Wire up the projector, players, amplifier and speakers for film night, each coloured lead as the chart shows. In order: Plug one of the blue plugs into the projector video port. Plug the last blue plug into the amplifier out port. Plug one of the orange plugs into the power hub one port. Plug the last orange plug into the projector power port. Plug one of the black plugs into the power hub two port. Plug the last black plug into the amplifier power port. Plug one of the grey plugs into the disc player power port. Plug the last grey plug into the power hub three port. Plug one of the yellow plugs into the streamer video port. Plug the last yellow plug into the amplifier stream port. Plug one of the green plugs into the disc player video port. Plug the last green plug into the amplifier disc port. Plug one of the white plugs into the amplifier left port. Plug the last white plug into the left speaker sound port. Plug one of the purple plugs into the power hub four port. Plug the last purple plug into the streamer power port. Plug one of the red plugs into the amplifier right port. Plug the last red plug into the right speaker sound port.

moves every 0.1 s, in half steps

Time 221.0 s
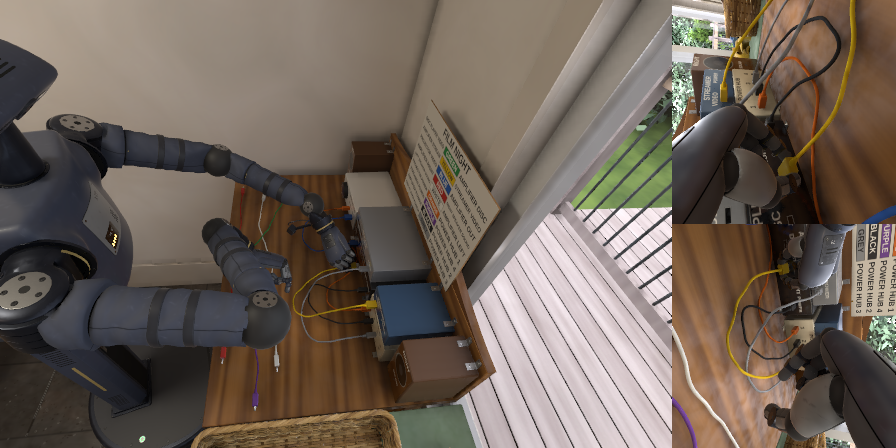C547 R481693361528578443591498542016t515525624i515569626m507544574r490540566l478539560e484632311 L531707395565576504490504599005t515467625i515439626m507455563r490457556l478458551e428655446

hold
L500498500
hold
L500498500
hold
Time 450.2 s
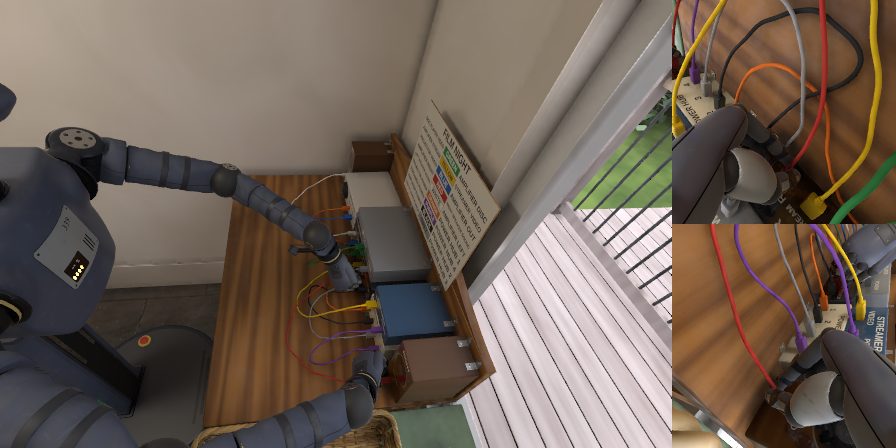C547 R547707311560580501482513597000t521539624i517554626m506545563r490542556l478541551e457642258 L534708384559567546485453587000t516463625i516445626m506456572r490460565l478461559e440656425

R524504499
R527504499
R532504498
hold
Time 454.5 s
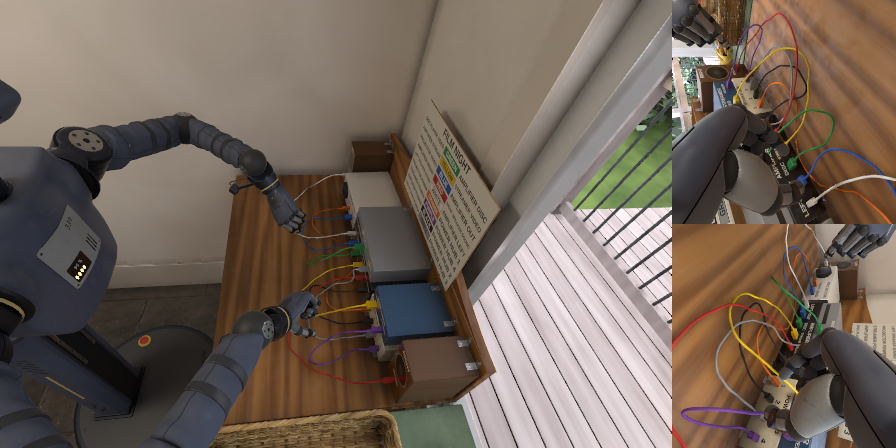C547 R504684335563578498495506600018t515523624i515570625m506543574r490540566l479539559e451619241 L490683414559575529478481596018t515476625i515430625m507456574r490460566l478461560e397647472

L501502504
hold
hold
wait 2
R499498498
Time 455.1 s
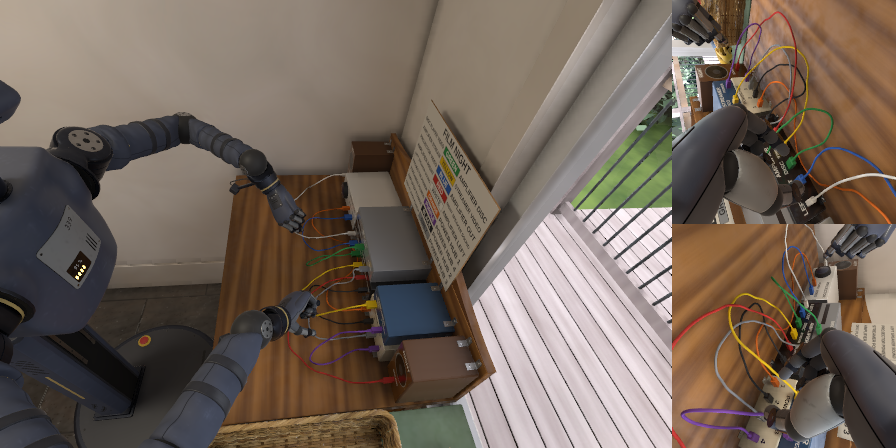C547 R504684335563578498495506600018t515523624i515570625m506543574r490540566l479539559e451620241 L491683415559575529478481596018t515476625i515430625m507456574r490460566l478461560e397647472

hold
R499498498
hold
hold
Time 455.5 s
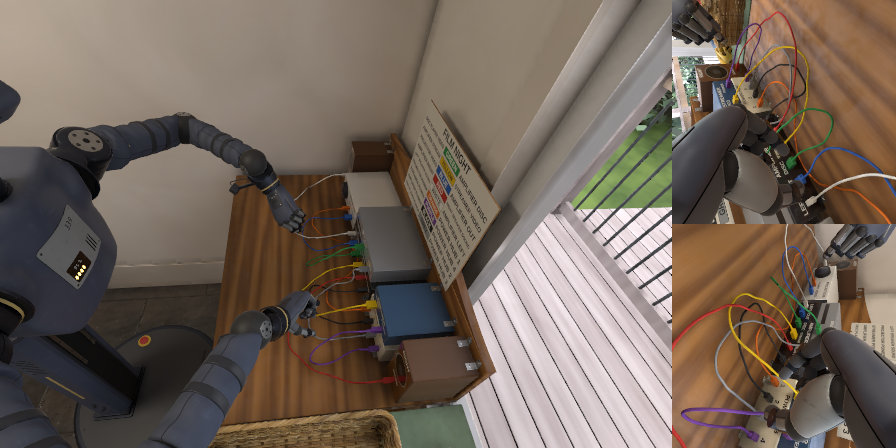C547 R504684335563578498495506600018t515523624i515570625m506543574r490540566l479539559e451620241 L491683414559575529478481596018t515476625i515430625m507456574r490460566l478461560e397647472

hold
hold
hold
hold
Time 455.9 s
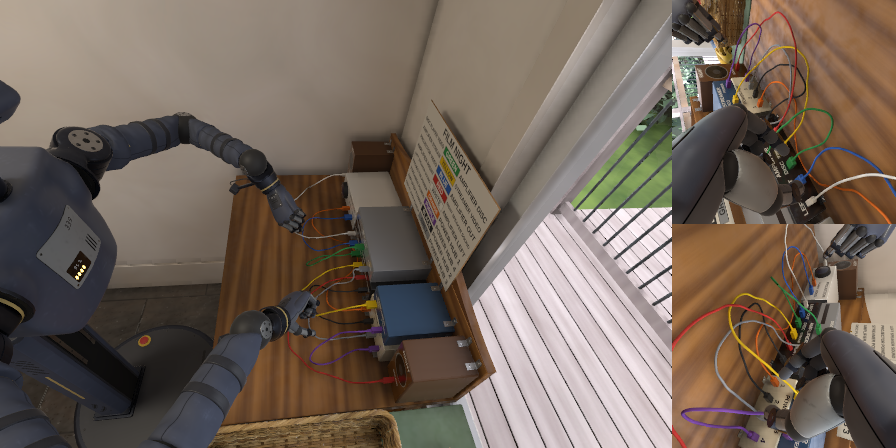C547 R504684335563578498495506600018t515523624i515570625m506543574r490540566l479539559e451620241 L491683414559575529478481596018t515476625i515430625m507456574r490460566l478461560e397647472

done
